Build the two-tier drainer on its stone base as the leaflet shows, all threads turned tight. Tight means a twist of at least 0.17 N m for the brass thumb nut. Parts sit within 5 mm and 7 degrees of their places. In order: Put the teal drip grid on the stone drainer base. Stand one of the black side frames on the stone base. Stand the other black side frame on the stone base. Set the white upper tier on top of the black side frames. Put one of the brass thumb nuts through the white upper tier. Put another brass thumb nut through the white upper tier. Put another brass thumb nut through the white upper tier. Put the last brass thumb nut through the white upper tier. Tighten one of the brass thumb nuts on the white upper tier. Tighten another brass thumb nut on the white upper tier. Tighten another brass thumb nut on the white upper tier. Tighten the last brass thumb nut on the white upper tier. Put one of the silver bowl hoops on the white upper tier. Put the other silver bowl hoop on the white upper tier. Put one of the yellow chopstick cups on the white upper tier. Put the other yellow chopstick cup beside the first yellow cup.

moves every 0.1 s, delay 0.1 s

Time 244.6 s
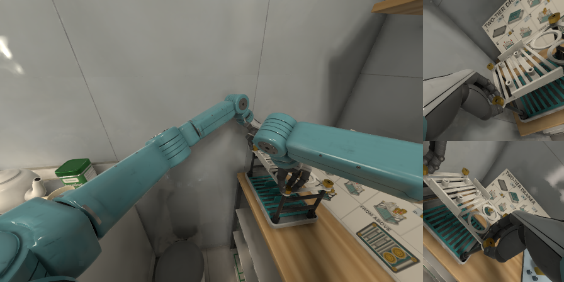C529 R557578324500600500596500527016t513529624i524559625m507560625e577528260 L548578382500600501407500463015t513469624i524438626m505440625e472547330 E534529

Rt499500500i500499500m500499500 Lt500499500i500501500m500501500
R500499500t500499500i500501500m500501500 L500498499t500501500i500499500m500499500
R500498500500500500500t500499500i500502500m500502500 L500498499500500501500t499501500i499498500m500498500
Rt501499500i500502500 L500498500t499501499i499498499m500498499
Rt501498500i500503500m500503500 Lt499502499i500497499m500497499
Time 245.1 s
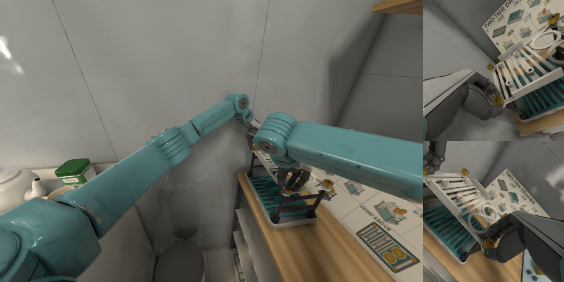C529 R557577324500600500596500527020t511526624i525561625m507562626e577527260 L548577381500600500407500463019t514472625i524436626m505439625e472547330 E534529

R500499500t502493500i500509500m500509500 Lt501508500i500492500m500491500
Rt503494500 L500500500500499500500i500493500m501491500
Rt502497500i499507500 Lt502504501m501494501
Rt502501500 Lt501500500
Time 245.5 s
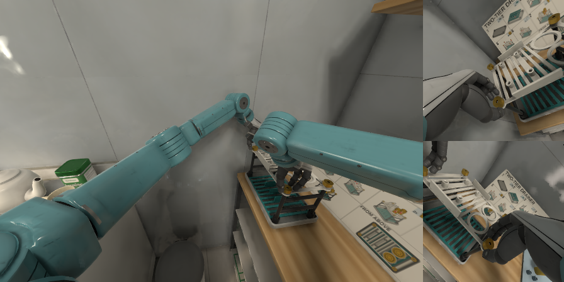C529 R557577325501600500596500527032t513521624i525568626m507569626e577527260 L548577382499600501407500463032t514477624i524430626m505431625e472546330 E534529

R500500500500499500500t501502500
hold
hold
Li500501500
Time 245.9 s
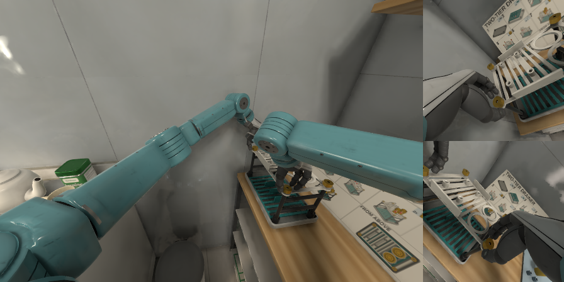C529 R557577325501600500596500528034t515522624i524571626m507571626e577527260 L548577382499600501407500462033t515477624i524429626m506429625e472546330 E534529

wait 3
Li500499500
R500500500500498500500 L500500500500498500500
R500500500500495500500 L500500500500495500500
R500500500500488500500 L500500500500488500500
R500500500500479500500 L500500500500479500500
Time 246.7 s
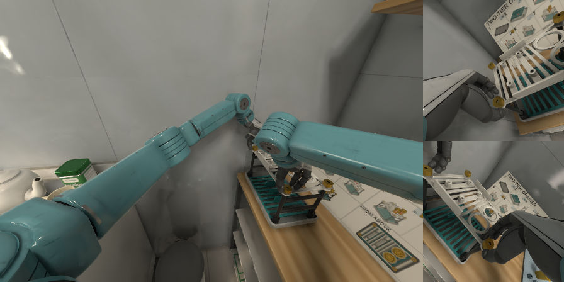C529 R557577325501600500594500533034t515522624i524571626m507571626e578527259 L548577382499600500410500457034t515477624i524428626m506429625e472547330 E534529

R500500500500469500500 L500500500500469500500
R500500500499460500500 L500500500500462500500
R500500499499456500500e534501478 L501500500500458499500
R501500500500456501500 L501500500500457499500
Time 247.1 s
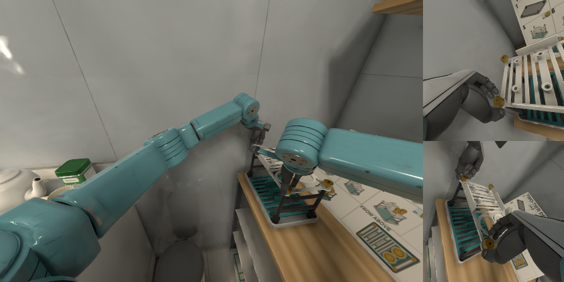C529 R557577325501600499567500574034t515522624i524571626m507571626e588527254 L548577382499600500439500421034t515477624i524428626m506429625e470548330 E534529

R500500500500456501500 L500500500500457500500
R500501500500456500500e525509480 L501500500500457500500
R501501500500457500500 L501499500501459500500
R501500500500460500500 L500500499501462500500
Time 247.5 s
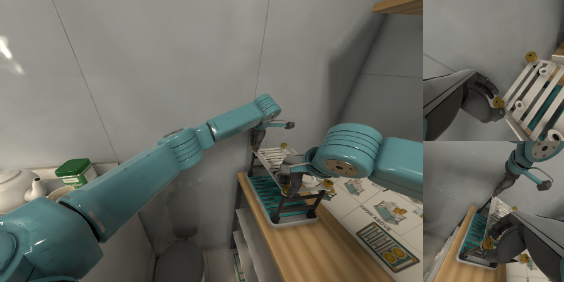C529 R557577324501600500509500600034t515522624i524571626m507571626e601530245 L548577382500600500497500400034t515477624i524428626m506429625e481545326 E534529

R500499500500472500500 L500500499500473500500
R500500500500488500500 L500500499500488500500
hold
hold
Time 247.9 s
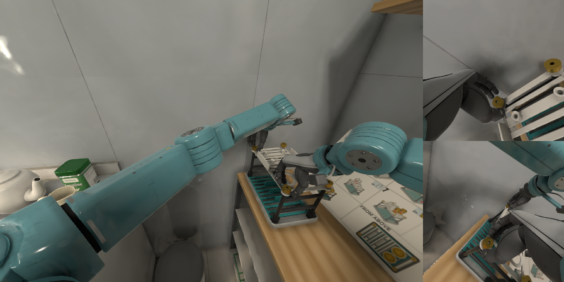C529 R557577324501600500477500597034t515522624i524571626m507571626e604533242 L548577381500600500529500404034t515477624i524428626m506429625e493541319 E534529

hold
R500501500i500498500m500498499 L500502500t500499500i500502500m500501500
R499502500t500504500i500495500m500494499 L499503500t500495500i500506500m500505500
Ri500495500
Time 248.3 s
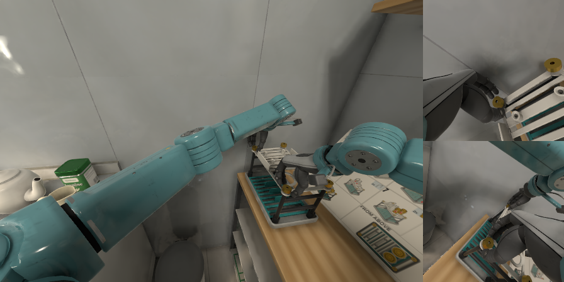C529 R557577324501600500477500597033t515522624i524570626m507571625e605533242 L548577381500600500528500404033t515477624i524429626m506430625e493541319 E534529

Rt500504500i500494500m500495500 Lt500496500i500506500m500505500
R500500500500501500500t500504500i500494500m500496500 L500500500500501500500t500496500i500506500m500505500
Rt500504500i500494500m500496500 Lt500496500i500506500m500505500
Rt500504500i500494500m500495500 Lt500496500i500506500m500505500
